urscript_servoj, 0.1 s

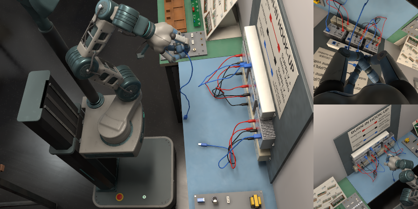R joints -66 32 -32 92 69 71 -113, 399 155 449, 64 7 -77, 20 95 25, 0, tips 0 -20 154, 3 0 147, 0 -13 134, -18 0 154. Torso joints 527. Base. Camera 469 -579 1377, -15 48 -87, 99 3 -16
servoj([-1.1509, 0.5645, -0.5615, 1.6129, 1.2068, 1.2467, -1.9762])
rq_move(255)
set_thumb([0.000, -0.020, 0.154])
set_index([0.003, 0.000, 0.147])
set_middle([0.000, -0.013, 0.134])
set_ring([-0.018, 0.000, 0.154])
set_torso([0.527])
set_base([0.000, 0.000, 0.0000])

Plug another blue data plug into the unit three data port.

servoj([-0.8728, 0.2048, -0.6299, 1.7666, 1.1685, 1.2304, -1.5128])
set_thumb([0.000, 0.004, 0.139])
set_index([-0.015, 0.000, 0.131])
set_middle([0.000, -0.008, 0.140])
set_ring([0.014, -0.006, 0.131])
set_base([0.000, 0.000, -0.0001])
